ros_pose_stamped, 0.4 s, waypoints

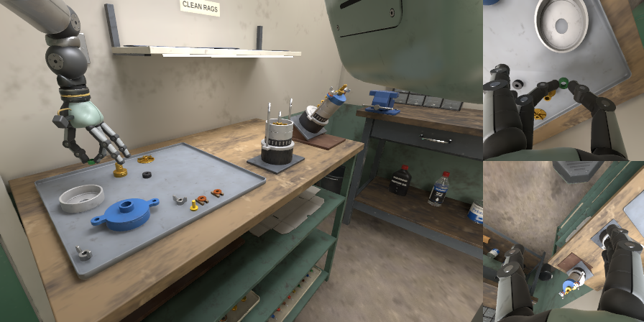R 448 -183 363, 0 0 -100, 0 100 0, 126, tips 0 -75 145, 23 74 147, 0 74 147, -23 74 147. L 438 603 91, 0 1 -100, -2 100 1, 12, tips 0 16 145, 23 -87 141, 0 -14 147, -23 -85 142. Base. Camera -153 219 343, 92 -2 -40, -2 -100 2
right_pose: {position: {x: 0.4484, y: -0.1829, z: 0.3627}, orientation: {x: 0.000, y: -1.000, z: 0.000, w: 0.001}}
right_gripper: {position: 0.1261}
right_thumb: {thumb_x: 0.0000, thumb_y: -0.0753, thumb_z: 0.1451}
right_index: {index_x: 0.0230, index_y: 0.0736, index_z: 0.1467}
right_middle: {middle_x: 0.0000, middle_y: 0.0736, middle_z: 0.1467}
right_ring: {ring_x: -0.0230, ring_y: 0.0736, ring_z: 0.1467}
left_pose: {position: {x: 0.4380, y: 0.6033, z: 0.0911}, orientation: {x: 0.009, y: -1.000, z: -0.004, w: 0.002}}
left_gripper: {position: 0.0124}
left_thumb: {thumb_x: 0.0000, thumb_y: 0.0160, thumb_z: 0.1452}
left_index: {index_x: 0.0230, index_y: -0.0866, index_z: 0.1413}
left_middle: {middle_x: 0.0000, middle_y: -0.0140, middle_z: 0.1467}
left_ring: {ring_x: -0.0230, ring_y: -0.0848, ring_z: 0.1419}
base: {forward: 0.0000, left: 0.0000, turn_left: 0.000}

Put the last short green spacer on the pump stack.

right_pose: {position: {x: 0.4489, y: -0.1827, z: 0.3625}, orientation: {x: 0.000, y: -1.000, z: -0.001, w: 0.000}}
left_pose: {position: {x: 0.4469, y: 0.4919, z: 0.1109}, orientation: {x: -0.025, y: -1.000, z: -0.001, w: 0.003}}
left_gripper: {position: 0.0000}
left_thumb: {thumb_x: 0.0000, thumb_y: 0.0104, thumb_z: 0.1429}
left_index: {index_x: 0.0230, index_y: -0.0862, index_z: 0.1415}
left_middle: {middle_x: 0.0000, middle_y: -0.0061, middle_z: 0.1432}
left_ring: {ring_x: -0.0230, ring_y: -0.0825, ring_z: 0.1431}
